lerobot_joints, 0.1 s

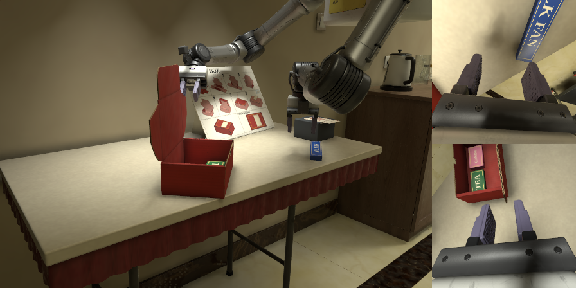R joints 42 36 -62 92 82 -44 -40, 540 -84 198, 21 74 -64, 96 -28 0, 31. L joints 35 15 -99 116 33 -95 -9, 187 -20 94, -1 0 -100, -92 38 1, 62. Torso joints 474. Base. Camera 621 1006 338, -15 -95 -27, -99 15 1
{"right_j1.pos": 42.0, "right_j2.pos": 35.9, "right_j3.pos": -61.9, "right_j4.pos": 91.7, "right_j5.pos": 82.5, "right_j6.pos": -44.3, "right_j7.pos": -40.2, "right_grip.pos": 33, "left_j1.pos": 34.8, "left_j2.pos": 15.1, "left_j3.pos": -98.9, "left_j4.pos": 116.5, "left_j5.pos": 32.8, "left_j6.pos": -94.8, "left_j7.pos": -9.2, "left_grip.pos": 66, "t1.pos": 474.2, "forward.pos": 0.0, "left.pos": 0.0, "turn_left.pos": 0.0}

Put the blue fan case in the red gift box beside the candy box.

{"right_j1.pos": 42.0, "right_j2.pos": 35.9, "right_j3.pos": -61.9, "right_j4.pos": 91.8, "right_j5.pos": 82.4, "right_j6.pos": -44.3, "right_j7.pos": -40.1, "right_grip.pos": 33, "left_j1.pos": 30.4, "left_j2.pos": 10.9, "left_j3.pos": -102.9, "left_j4.pos": 112.3, "left_j5.pos": 27.6, "left_j6.pos": -94.0, "left_j7.pos": -7.1, "left_grip.pos": 66, "t1.pos": 474.2, "forward.pos": 0.0, "left.pos": 0.0, "turn_left.pos": 0.0}
